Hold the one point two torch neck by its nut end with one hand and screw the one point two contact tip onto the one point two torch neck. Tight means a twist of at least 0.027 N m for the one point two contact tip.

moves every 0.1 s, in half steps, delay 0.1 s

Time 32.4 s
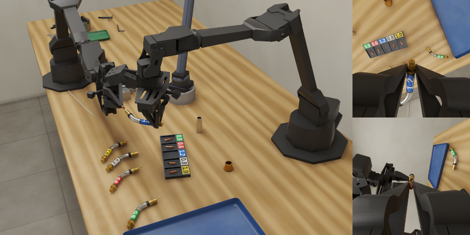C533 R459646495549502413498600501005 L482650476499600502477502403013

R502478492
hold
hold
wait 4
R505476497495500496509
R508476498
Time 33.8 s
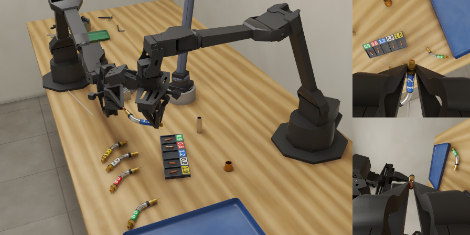C533 R460647493548501412498600501006 L482650475499600502477502403013

R515476490494498497500
R516476491
R513476495494498497500
hold
hold
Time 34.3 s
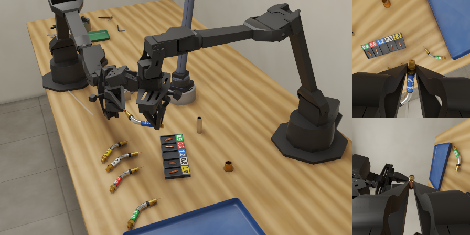C533 R460647492548501412499600500006 L483650474499600501478501402013

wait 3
R512474500514498460500
R512474500535498426500
R512474500552496396500
R512474500558496386500
R512474500561496382500
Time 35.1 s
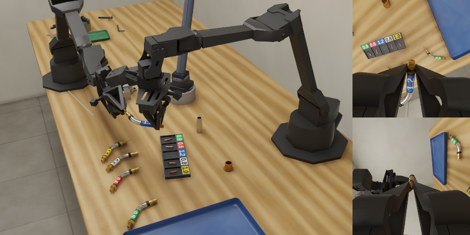C533 R461647491548500412536591520006 L483650474499600501478501402013

R512474500561496382500
R512474500561496382500
R512476500559496383500
R512476500560496385500
R510476501560496385500
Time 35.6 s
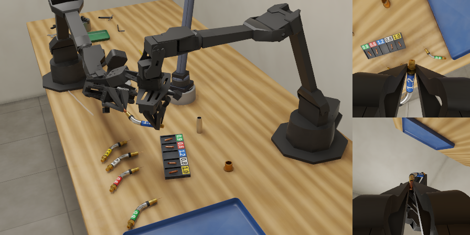C533 R461647491548500412586521547006 L483650474499600501478501403013

R510474501561496382500
R512474500557498388500
R510474501540498419500
R510476501520498453500
hold
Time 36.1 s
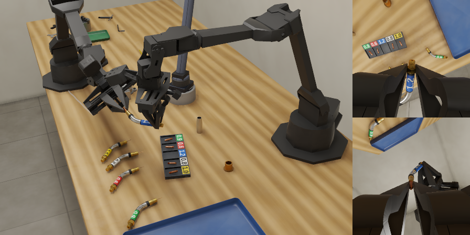C533 R461647491548500412574446541006 L482650475499600502477502403013

R510476501498498492500
hold
hold
R512476500
R511476499
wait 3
R512476500515498462500
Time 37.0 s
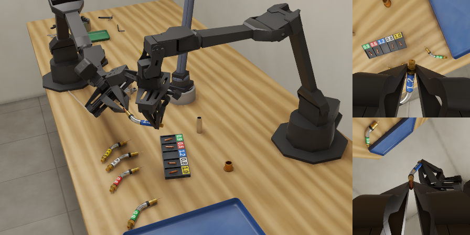C533 R461647491548500412569439538006 L483650475499600502477502403013

R512476500536496425500
R512476500553496398500
R512476500559496387500
R512476500560496385500
R512474500560496385500
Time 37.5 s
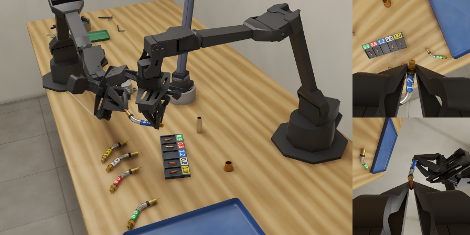C533 R461647491548500412525404514006 L483650475499600502477502403013

R512474500559496383500
R513474502559496383500
R512472500561496382500
R512472500561496382500
R510472501559496383500
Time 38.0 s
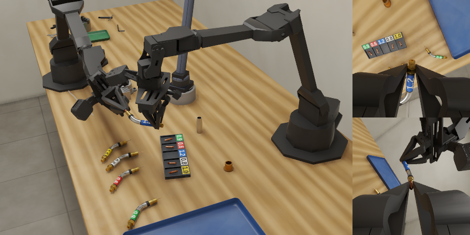C533 R461647491548500412448420471006 L483650475499600502477502403013

R510470501555498389500
R510470501538498420500
R510470501520498453500
hold
hold
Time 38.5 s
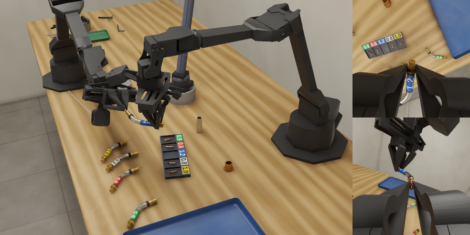C533 R461647491548500412416473453006 L483650475499600502477502403013

hold
R503466501494498497490
R501462502495500498510
R498462501495500498509
hold
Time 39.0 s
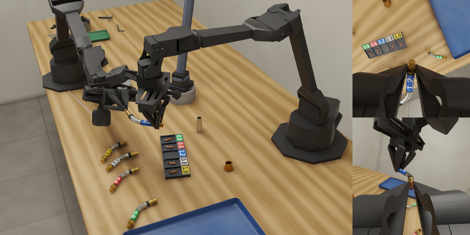C533 R461647491548501413416474453011 L482650475499600502477502403013

hold
R499458503488500502500
R499456503469500535500
R499456503448500575500
R499458503430502605500
R499458503423502618500
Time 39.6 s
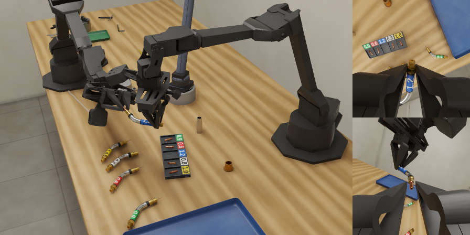C533 R461648491548501413422456456015 L482650475499600502477502403013

R499458503421502621500
R500458504422500623500
R500458504422500623500
R500458504422500623500
R499458503422500623500
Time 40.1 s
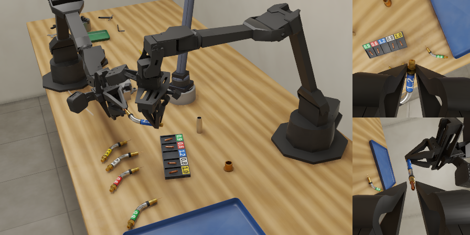C533 R461647491548501412491401494015 L482650475499600502477502403013

R499458503422502623500
R499458503420502624500
R499458503420502624500
R500458504422500623500
R500458504422500623500
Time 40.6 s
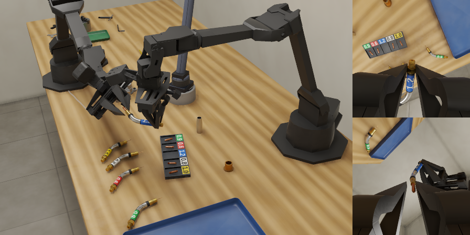C533 R461648491548501412575448540015 L482650475499600502477502403013

R500458504422500623500
R500458504422500623500
R500458504422500623500
R500458504422500623500
R499458503422500623500
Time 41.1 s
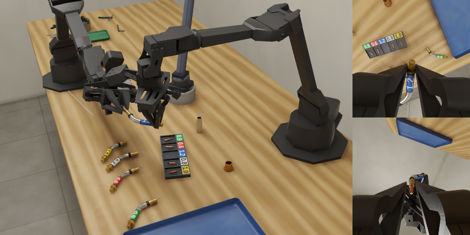C533 R461648491548501412582536545015 L482650475499600502477502403013

R499458503422500623500
R499458503422500623500
R499458503420502624500
R499458503419502622500
R499456503424500615500
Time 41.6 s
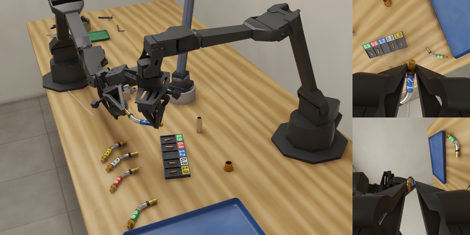C533 R461648491548501413514598510015 L482650475499600502477502403013

R500458504444500581500
R500460504465500544500
hold
hold
R503442505491500496500
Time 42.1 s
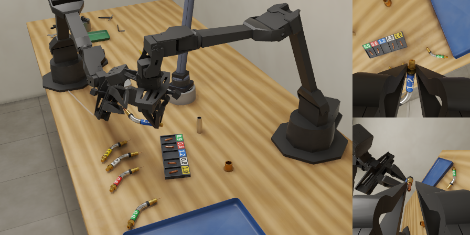C533 R461647491548501412460589479015 L482650475499600502477502403013

R507426508492500493500
R508422507
hold
hold
hold
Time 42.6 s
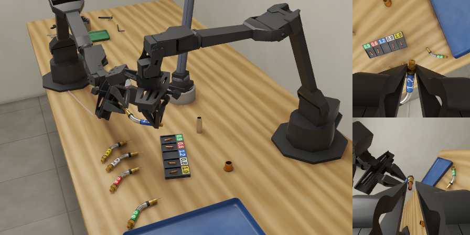C533 R462647491548502412460589480015 L482650475499600502477502403013

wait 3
R495434507490500494500
R491438509491500496500
R490440510
hold
hold
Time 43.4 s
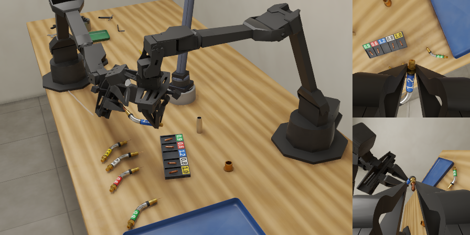C533 R462646491548502412460589480015 L482650475499600502477502403013

L499478503
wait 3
R496450505493500495485
R499456503494500497500
R499458503
R499458503497500490500
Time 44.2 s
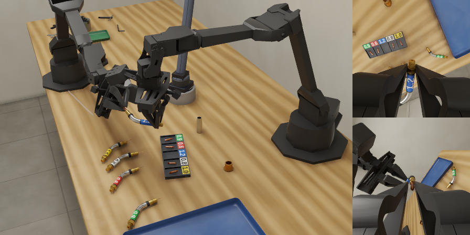C533 R461647492548503412459589480006 L482650475499600502477502403013

R499456503515500457500
R499456503537502418500
R499456503556502387500
R499456503563502374500
R499456503565502370500
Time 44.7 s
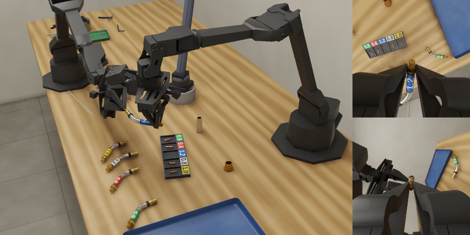C533 R461647492548503412491600498005 L482650475499600502477502403013

R501456502564502368500
R501456502564502368500
R501456502564502368500
R501456502564502368500
R501456502564502368500
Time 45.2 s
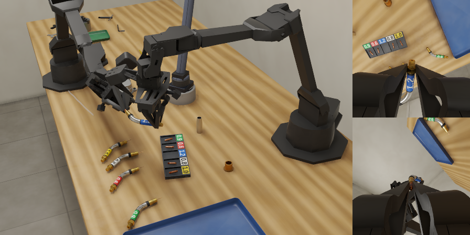C533 R461647491548503412570559540005 L482650475499600502477502403013

R501456502564502368500
R501456502564502368500
R501456502564502368500
R501456502564502368500
R501456502563502369500
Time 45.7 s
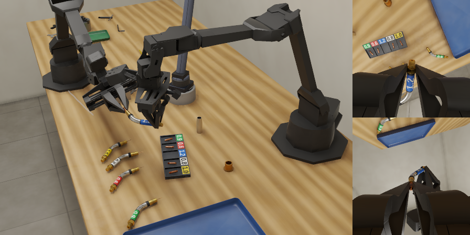C533 R461647491548504412578452541005 L482650475499600502477502403013

R501456502563502369500
R501456502563502369500
R501456502564502368500
R499456503564502368500
R499456503564502368500
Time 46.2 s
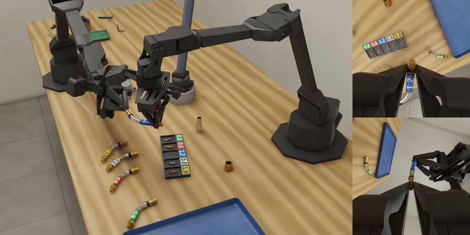C533 R461647492548504412515401504005 L482650475499600502476502403013

R499456503564502368500
R498454501564502368500
R498454501564502368500
R498454501559502376500
R498454501541502409500
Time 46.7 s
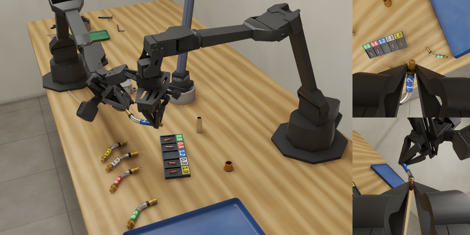C533 R461647492548504413428444458005 L482650475499600502476502403013

R498456501518502446510
hold
R498456501
hold
R499458503489500501500
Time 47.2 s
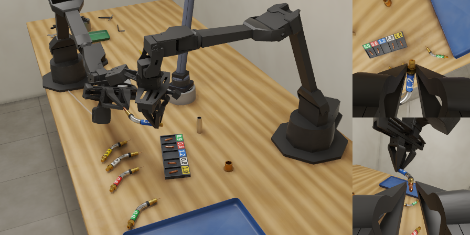C533 R461647492548503412415475453015 L482650475499600502477502403013

R499458503471498534500
R499458503449498574500
R499458503433498606500
R498458501424498619500
R498458501422498623500
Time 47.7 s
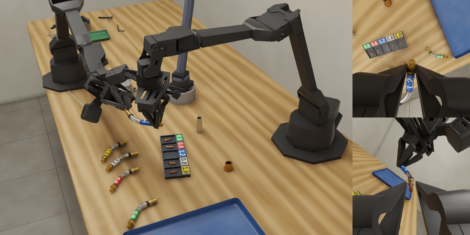C533 R461647492548503412436433462015 L482650475499600502477502403013

R498456501422498623500
R498456501420498624500
R498456501420498624500
R498456501421498621500
R498456501421498621500
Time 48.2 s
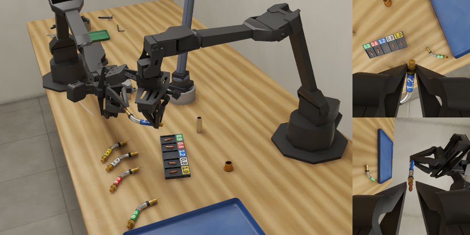C533 R461647492548504412527404511015 L482650475499600502477502403013

R498456501421498621500
R498458501420498624500
R498456501419498622500
R498456501419498622500
R498456501421498621500
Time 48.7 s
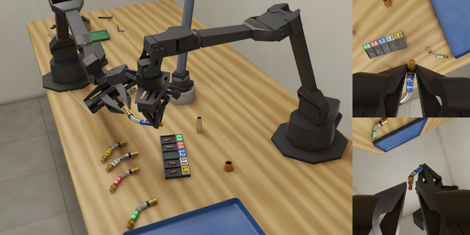C533 R461647492548503412585475546015 L482650475499600502477502403013

R498458501422498623500
R498458501422498623500
R498458501420498624500
R498458501420498624500
R498456501420498624500
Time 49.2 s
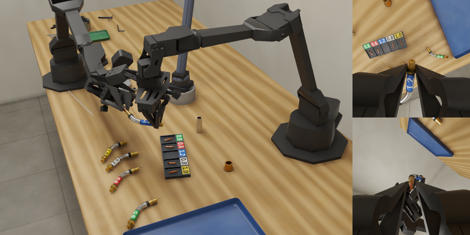C533 R461647492548503413562570537015 L482650475499600502477502403013

R498458501422498623500
R498458501421498621500
R498458501421498621500
R498458501424498615500
R498458501443500584500
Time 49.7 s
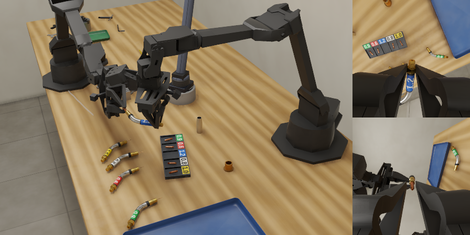C533 R461647492549503413479598492015 L482650475499600502477502403013

R498458501465500544500
hold
hold
R499458503492500498485
hold
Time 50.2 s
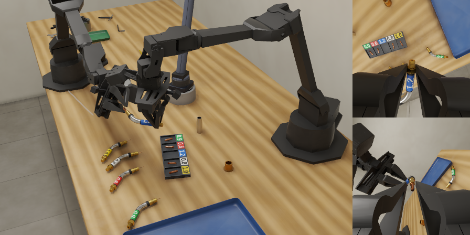C533 R461647492548503412460590481014 L482650475499600502477502403013

hold
hold
R501458502497500490500
R499458503515500457500
R499458503537500418500
R499458503555502388500
